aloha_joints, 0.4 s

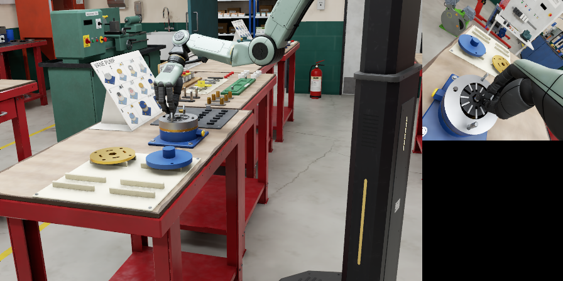R joints -4 24 75 40 -100 -89, 577 169 107, -1 5 -100, -17 98 5, 0, tips 20 45 149, 31 65 150, 8 63 150, -13 51 67. Torso joints 813. Base. Camera -507 1352 490, 58 -76 -30, -80 -60 -2
[-0.074, 0.411, 1.316, 0.705, -1.750, -1.545, 0.00, 0.020, 0.045, 0.149, 0.031, 0.065, 0.150, 0.008, 0.063, 0.150, -0.013, 0.051, 0.067, 0.813, 0.000, 0.000, 0.000]

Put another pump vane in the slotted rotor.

[-0.076, 0.417, 1.290, 0.703, -1.744, -1.569, 0.00, 0.020, 0.054, 0.146, 0.030, 0.061, 0.149, 0.007, 0.059, 0.148, -0.013, 0.051, 0.067, 0.813, 0.000, 0.000, 0.000]
